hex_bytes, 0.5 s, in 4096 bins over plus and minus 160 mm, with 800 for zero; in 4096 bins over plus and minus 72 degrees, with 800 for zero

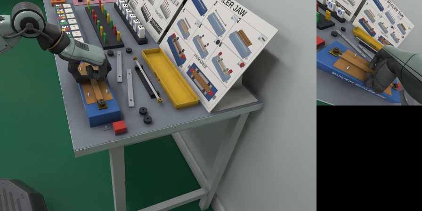R -169 517 657, 5 100 2, 95 -5 31, 4, tips 22 39 128, 24 71 130, 8 52 82, -13 49 72. Base. Camera 1361, 5 68 73, 100 -7 0

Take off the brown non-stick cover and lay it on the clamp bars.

80180B78E800800800FFF80080080080080080080180B7D280080A7DC800800800
